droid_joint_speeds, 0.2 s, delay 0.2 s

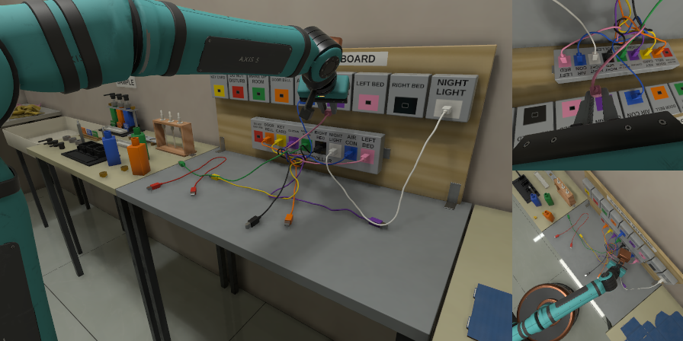R joints -10 1 97 31 39 -40, 795 205 262, 63 44 -64, -57 82 1, 16. Camera 208 -393 446, 47 79 -39, 85 -53 -5

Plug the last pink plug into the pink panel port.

[0.00, 0.19, -0.23, -0.38, -0.04, 0.50, 1.00]
